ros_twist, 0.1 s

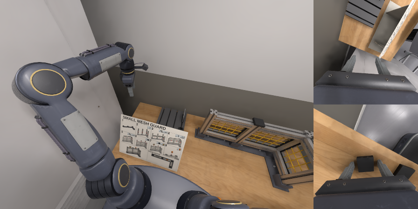R 180 -688 15, 0 0 -100, -53 85 0, 70. L 475 310 401, 0 0 -100, -95 -32 0, 60. Base. Camera 47 22 839, 63 20 -75, 31 -95 0

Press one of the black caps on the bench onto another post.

right_twist: {linear: {x: 0.004, y: 0.001, z: -0.001}, angular: {x: 0.00, y: 0.00, z: 0.00}}
right_gripper: {position: 0.030}
left_twist: {linear: {x: 0.000, y: 0.000, z: 0.000}, angular: {x: 0.00, y: 0.00, z: 0.00}}
left_gripper: {position: 0.060}
cmd_vel: {linear: {x: 0.000, y: 0.000}, angular: {z: 0.00}}
